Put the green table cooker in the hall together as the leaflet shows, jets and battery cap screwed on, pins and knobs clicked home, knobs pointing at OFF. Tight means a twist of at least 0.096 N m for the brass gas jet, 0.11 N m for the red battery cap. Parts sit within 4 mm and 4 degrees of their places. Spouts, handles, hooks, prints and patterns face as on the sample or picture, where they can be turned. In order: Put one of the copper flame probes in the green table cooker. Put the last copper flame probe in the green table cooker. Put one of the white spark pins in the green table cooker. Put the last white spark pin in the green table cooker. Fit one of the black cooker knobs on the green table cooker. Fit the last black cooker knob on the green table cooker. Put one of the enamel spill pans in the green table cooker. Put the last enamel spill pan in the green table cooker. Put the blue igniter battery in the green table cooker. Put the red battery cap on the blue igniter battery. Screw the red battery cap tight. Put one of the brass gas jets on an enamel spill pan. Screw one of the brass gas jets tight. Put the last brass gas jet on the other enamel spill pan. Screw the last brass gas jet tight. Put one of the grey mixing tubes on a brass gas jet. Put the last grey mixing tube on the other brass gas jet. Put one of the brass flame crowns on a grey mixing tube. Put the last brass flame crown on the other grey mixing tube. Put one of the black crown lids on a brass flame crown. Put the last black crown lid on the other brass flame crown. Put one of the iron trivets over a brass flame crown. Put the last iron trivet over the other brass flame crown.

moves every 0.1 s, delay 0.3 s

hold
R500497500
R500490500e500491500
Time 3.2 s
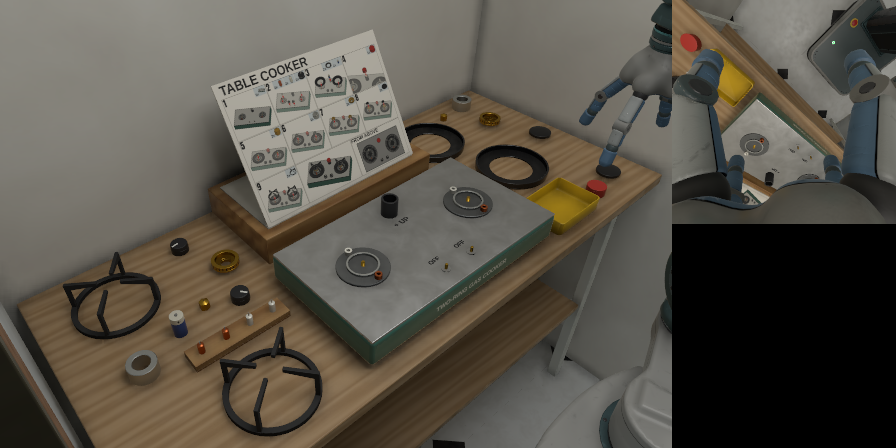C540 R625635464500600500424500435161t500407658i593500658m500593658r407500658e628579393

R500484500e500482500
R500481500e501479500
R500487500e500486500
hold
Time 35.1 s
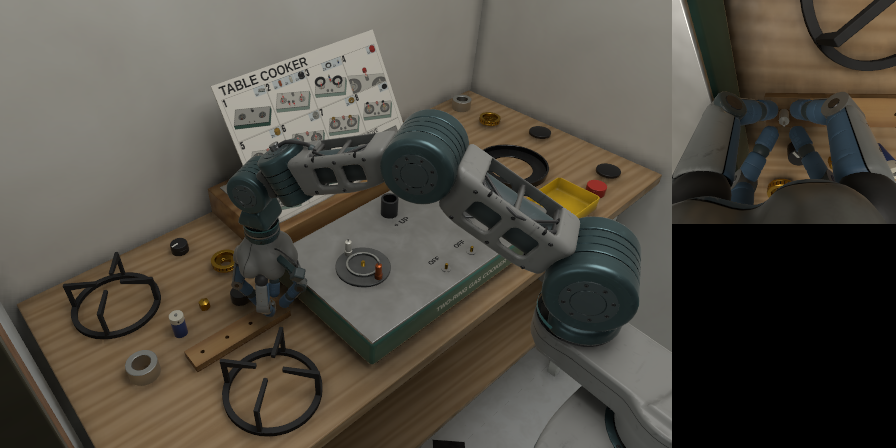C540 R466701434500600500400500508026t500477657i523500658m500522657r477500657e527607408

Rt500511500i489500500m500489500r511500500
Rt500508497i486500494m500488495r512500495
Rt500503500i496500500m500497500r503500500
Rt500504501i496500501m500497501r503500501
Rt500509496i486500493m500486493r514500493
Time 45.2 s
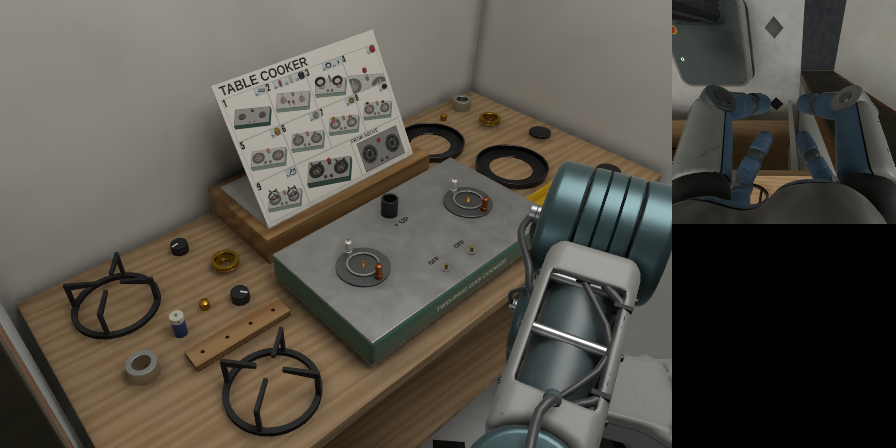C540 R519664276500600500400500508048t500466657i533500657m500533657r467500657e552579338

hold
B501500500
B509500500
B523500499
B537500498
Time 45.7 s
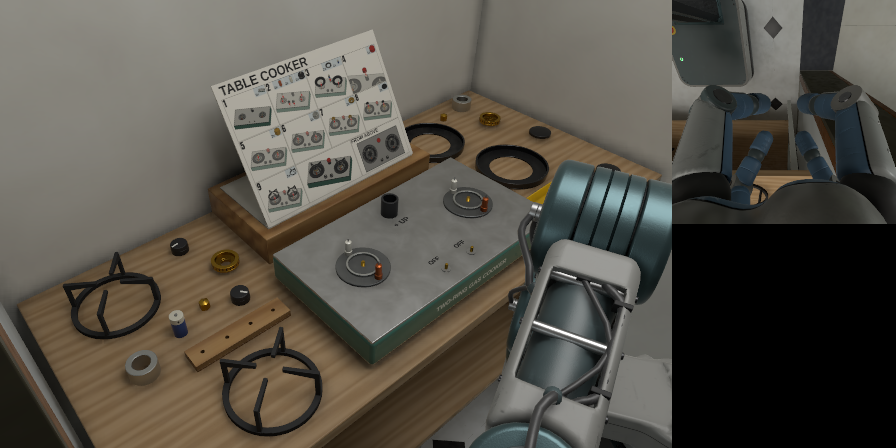C540 R519664277500600500400500508048t500466657i533500657m500533657r467500657e552579338

B548500497
B554500497
B554500497
B549500497
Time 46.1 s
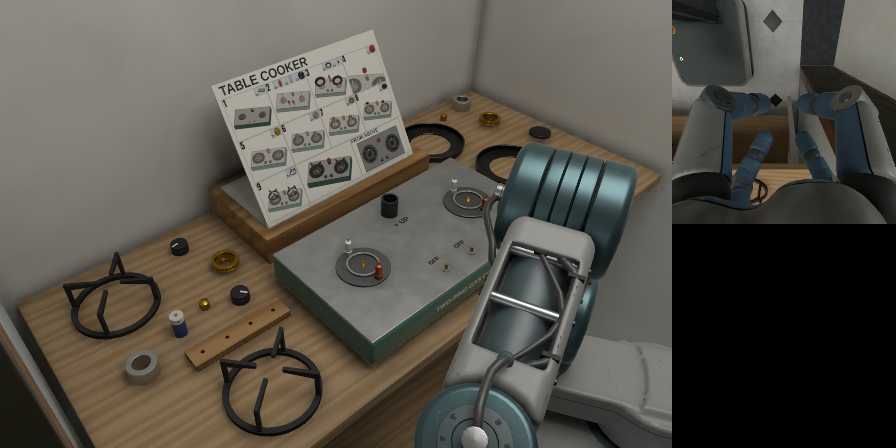C540 R511664286500600500400500508048t500466657i533500657m500533657r467500657e546579345

B538500498
B524500499
B509500498
B501500488
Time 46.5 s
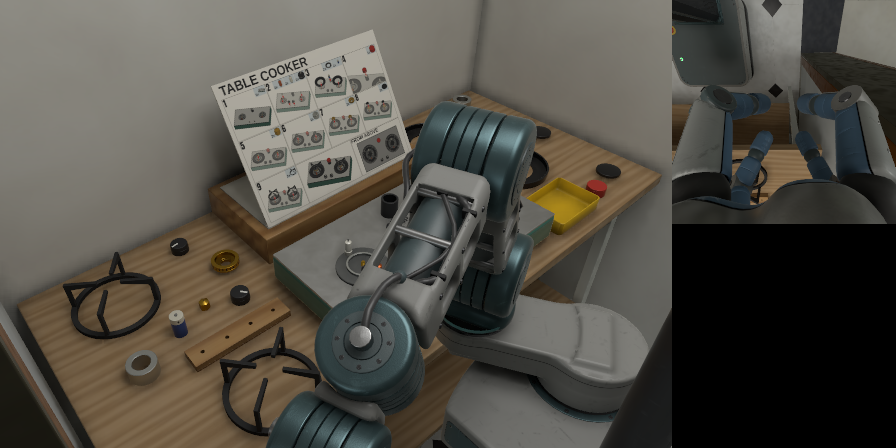C540 R496664304500600500400500509048t500466657i533500657m500533657r467500657e531579363

B500500472
R499500502 B501500454
B502500441
B502500435
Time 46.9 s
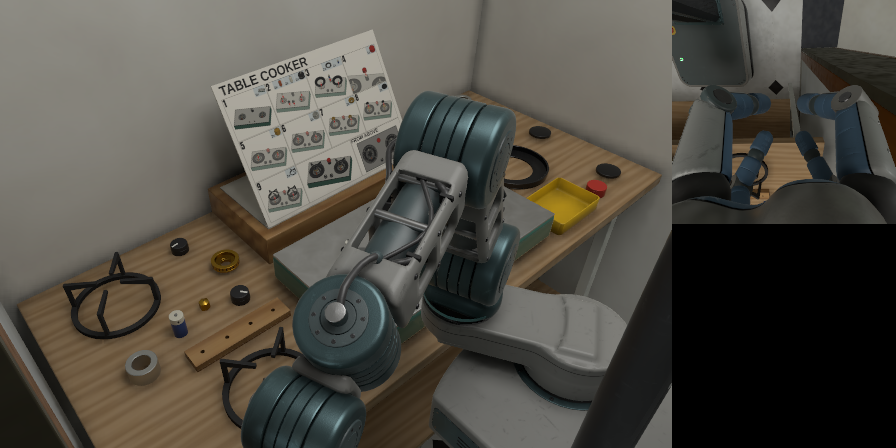C540 R493664308500600500401500511048t500466657i533500657m500533657r467500657e527579368

B502500436
B502500441
B501500452
B501500467
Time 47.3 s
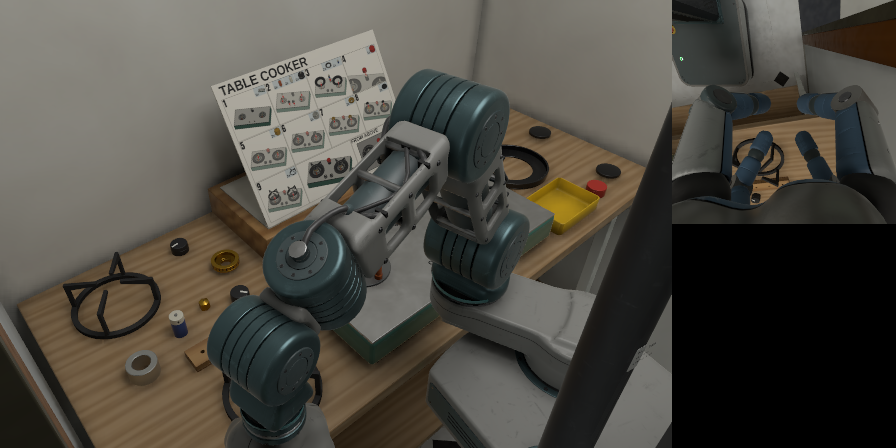C540 R483664328500600500404500529048t500466657i533500657m500533657r467500657e527579379

B501500485
R500500498 B500500495
B500500494
B500500485
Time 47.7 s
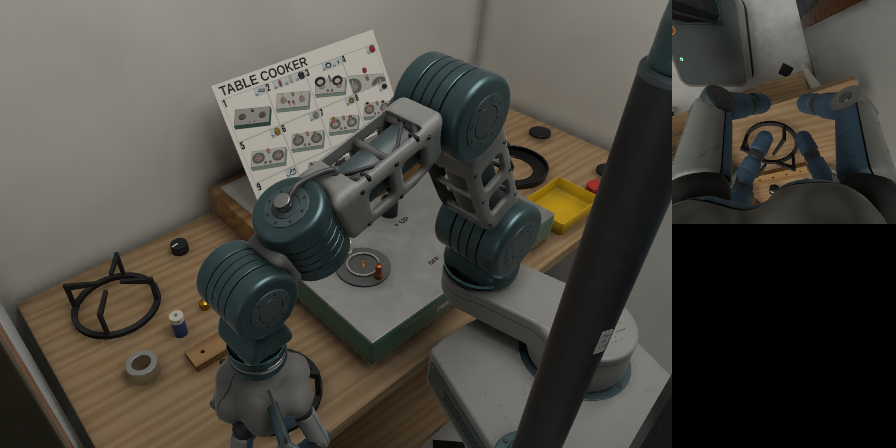C540 R478664343500600500409500541048t500466657i533500657m500533657r467500657e529579389

B501500477
R500500502 B501500470
B501500464
B501500457
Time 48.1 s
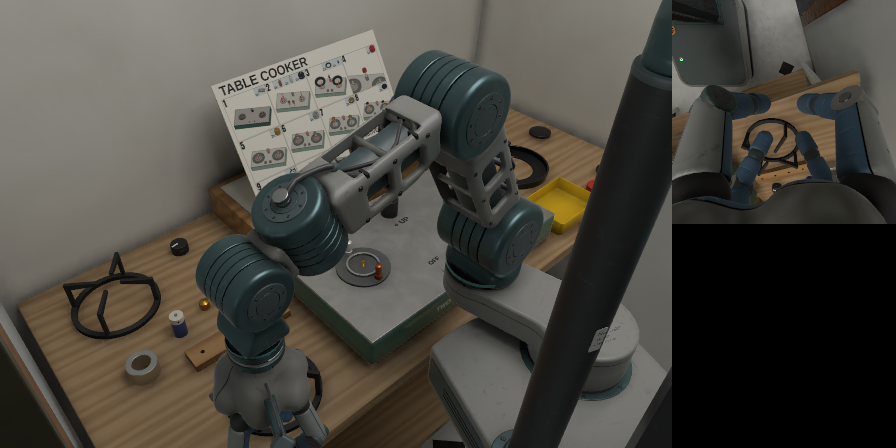C540 R477664346500600500410500544048t500466657i533500657m500533657r467500657e530579390

R501499501 B502500452
B502500447
B502500441
R500500500 B502500436
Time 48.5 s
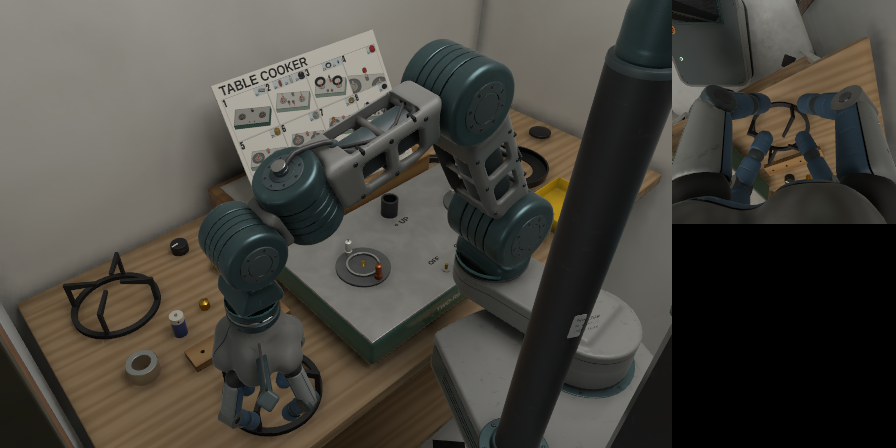C540 R475665357500600500415500552048t500466657i533500657m500533657r467500657e532579397

B503500432
B503500428
B503500424
B503500421
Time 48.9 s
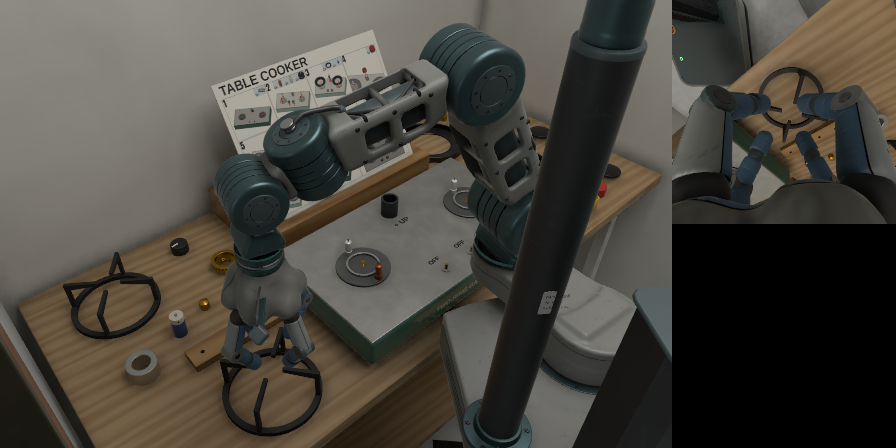C540 R475664379500600500425500566048t500466657i533500657m500533657r467500657e538579408

B503500419
B502500417
B503500416
R501500500 B503500415
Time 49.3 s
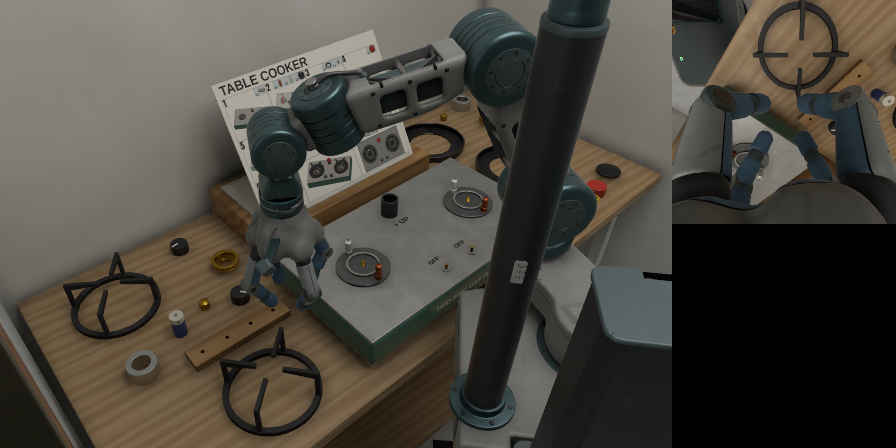C540 R480664409500600500444500583048t500466657i533500657m500533657r467500657e547579420

R501500501 B503500415
B503500415
B503500417
B503500418
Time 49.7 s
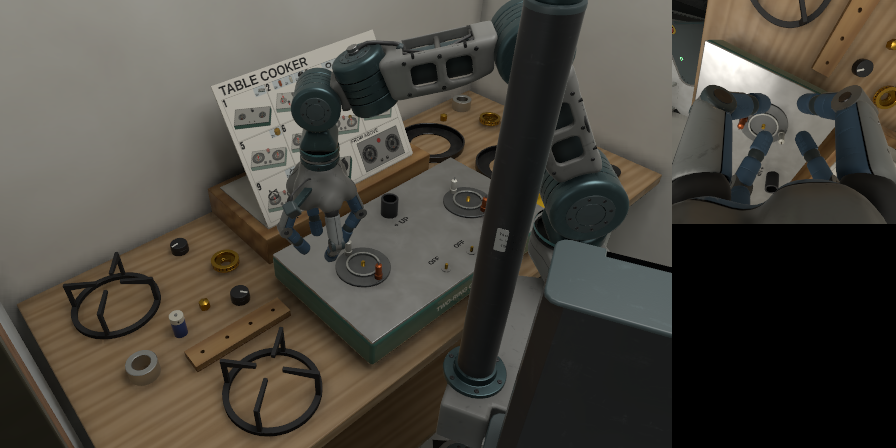C540 R493664437500600500467500594048t500466657i533500657m500533657r467500657e561579430

B503500420
B503500423
B503500427
B502500431
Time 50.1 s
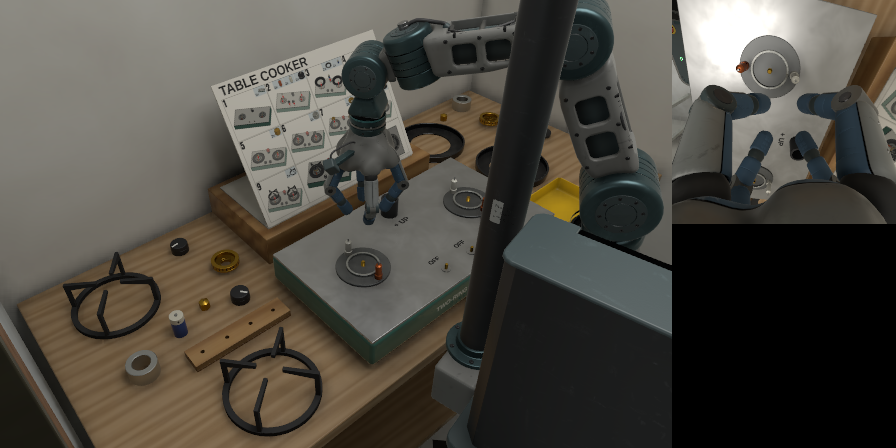C540 R513664460500600500492500600048t500466657i533500657m500533657r467500657e576579437

B502500435
B502500439
B502500445
R499500500 B502500451
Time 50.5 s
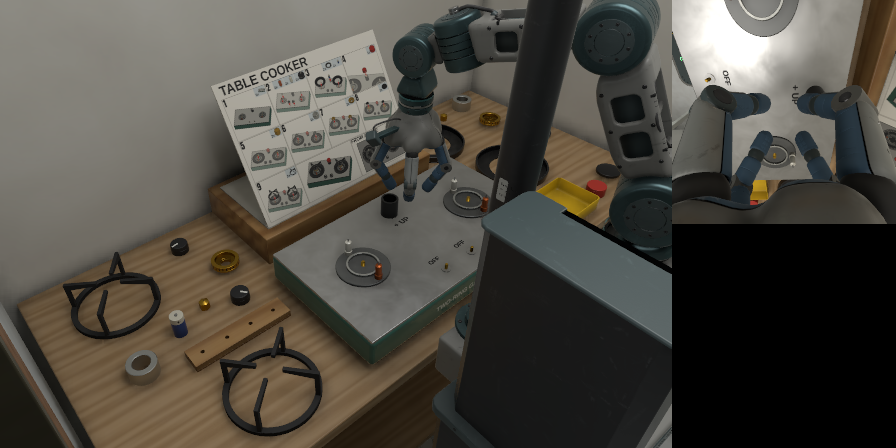C540 R534664476500600500513500599048t500466657i533500657m500533657r467500657e591579439

B502500457
B502500463
B501500469
B501500476
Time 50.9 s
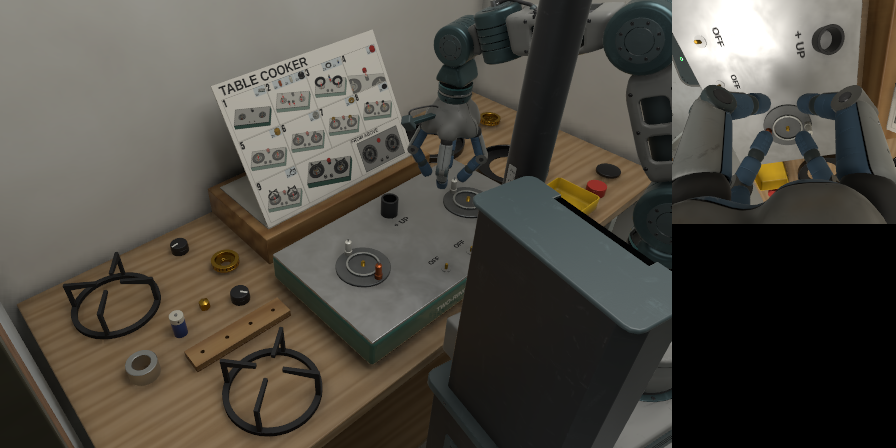C540 R551664484500600500529500596048t500466657i533500657m500533657r467500657e603579439

B501500483
R499500499 B501500490
B499500497
B492500505
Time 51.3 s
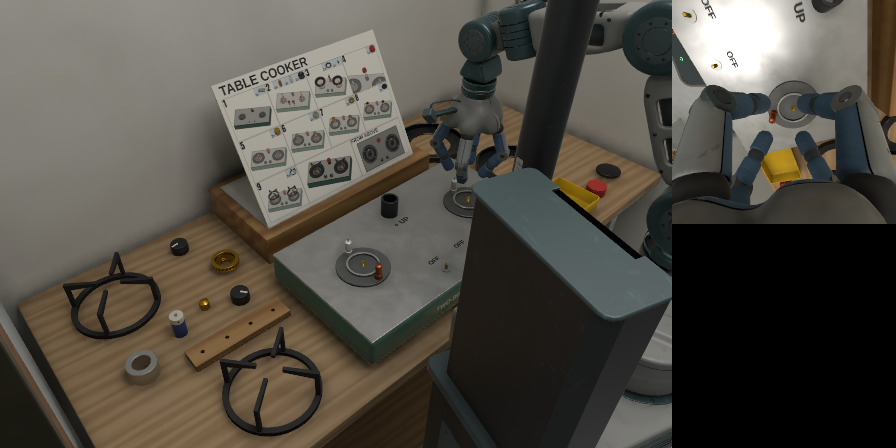C540 R561664488500600500538500593048t500466657i533500657m500533657r467500657e609579438

B481500513
B469499523
R498499499500499499500 B458499532
R498499499 B449498537
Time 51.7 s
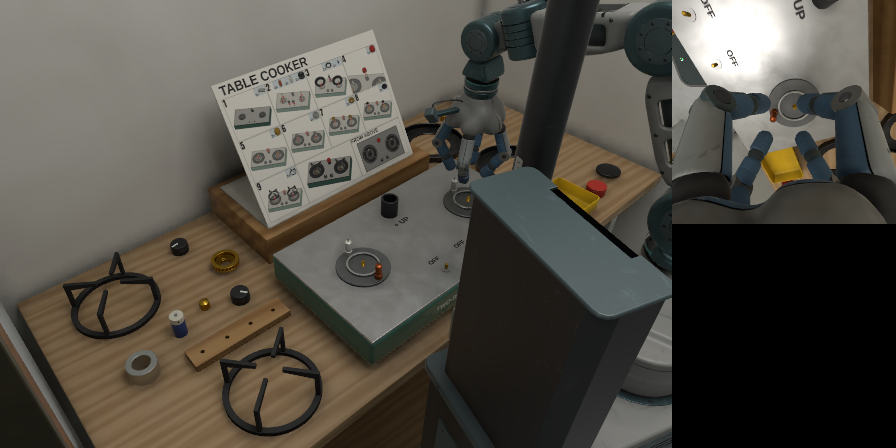C540 R560665487499600500538500592048t500466657i533500657m500533657r467500657e609579437

B442498540
R499500499 B437497543
B436497543
B437497542
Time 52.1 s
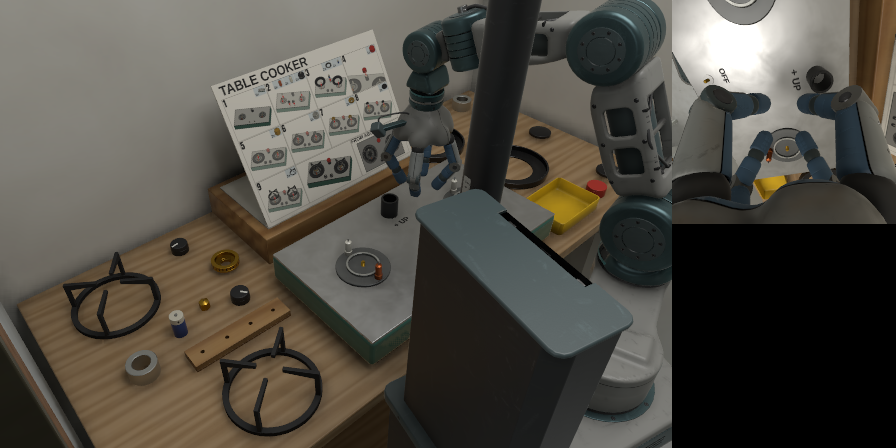C540 R532664475500600500528500596048t500466657i533500657m500533657r467500657e588579431

B441497538
B447498534
B456498528
B466499521
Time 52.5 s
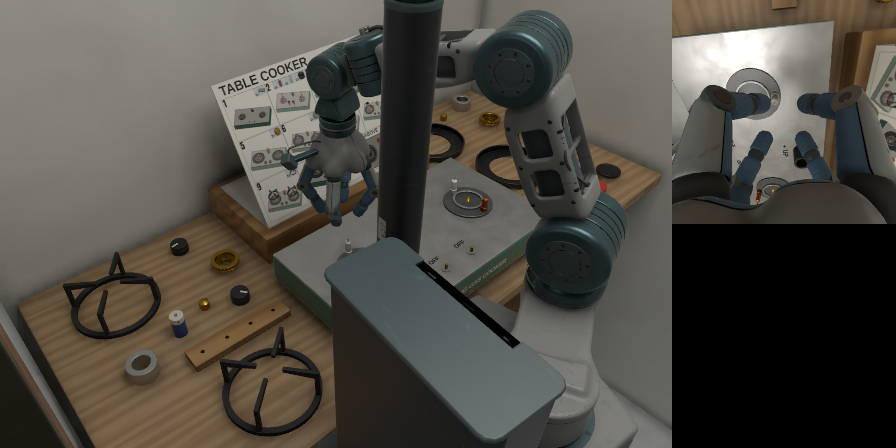C540 R494664454500600500515500599048t500466657i533500657m500533657r467500657e556579418

B478499514
R502500501 B490499505
hold
hold
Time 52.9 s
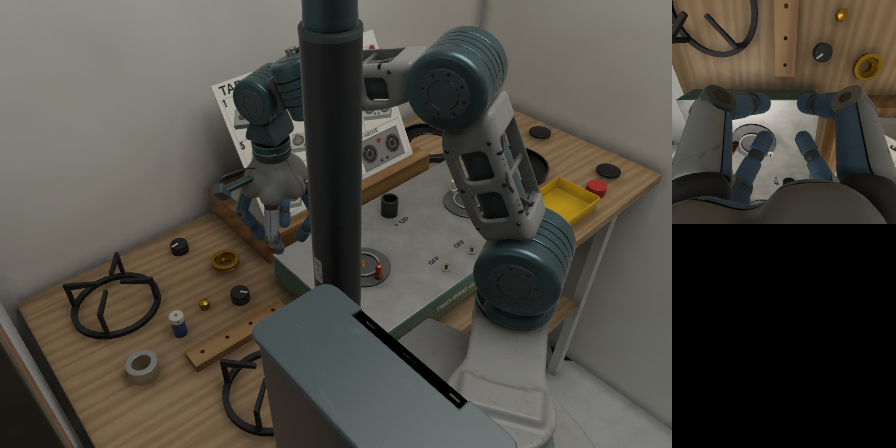C540 R473664439501600500508500600048t500466657i533500657m500533657r467500657e534579406

hold
hold
R491504507 B500500500
R480509514501500501500
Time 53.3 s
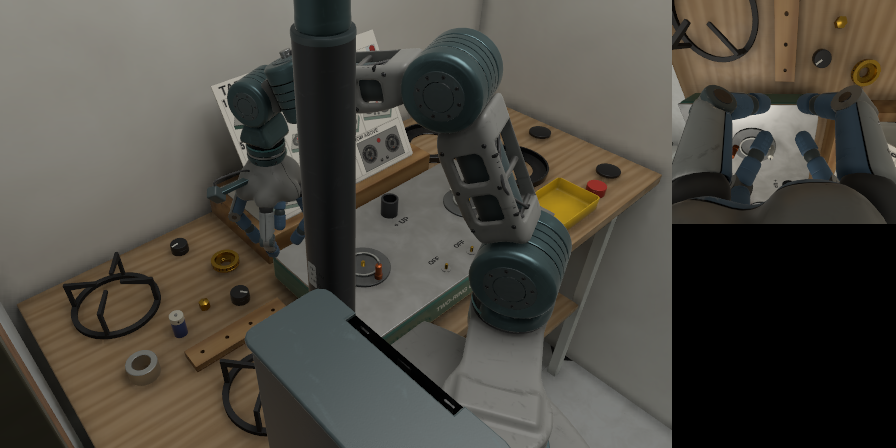C540 R471664437500600500507500600048t500466657i533500657m500533657r467500657e532579405

R466516523502500501500
R458520530502501502500
R452523534502501502500
R450524536503501502500
